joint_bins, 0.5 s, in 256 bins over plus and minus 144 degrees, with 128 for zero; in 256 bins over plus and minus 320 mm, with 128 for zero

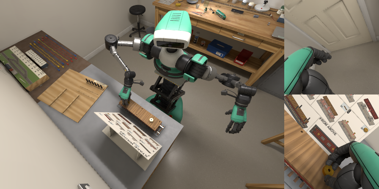R joints 119 51 -111 128 57 -62 74, 480 -88 934, 6 1 -100, 97 24 6, 16, tips 14 33 123, 25 65 125, 7 63 124, -10 41 57, -21 40 52. L joints 136 138 -85 131 78 -95 12, 240 539 1029, 0 0 -100, -90 -43 0, 96, tips 15 12 123, 21 -106 124, 4 -106 125, -13 -107 122, -28 -104 102. Torso joints 212. Base. Camera 777 367 1826, -39 -39 -84, -64 77 -5

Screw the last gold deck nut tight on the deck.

128 126 129 128 127 123 135 3 129 127 129 128 128 128 128 129 129 128 129 128 128 129 127 128 128 128 128 128 128 128 255 128 128 128 128 128 128 128 128 128 128 128 128 128 128 128 128 128 128 128
